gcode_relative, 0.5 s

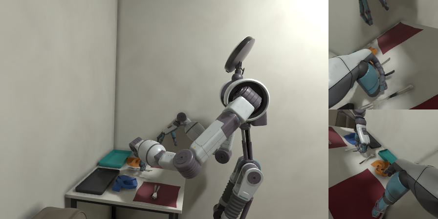R 506 -283 157, 0 0 -100, 92 39 0, 119, tips 21 -14 152, 30 130 154, 6 130 155. L 632 9 34, 0 0 -100, -3 100 0, 0, tips 24 -46 133, 28 -66 136, 9 -54 84. Base. Camera 266 1489 704, 16 -98 -14, -98 -17 6

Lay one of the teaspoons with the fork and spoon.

T2 G91 G1 X0.4 Y0.4 Z9.3 A0.0 B0.0 C0.0 S0.3
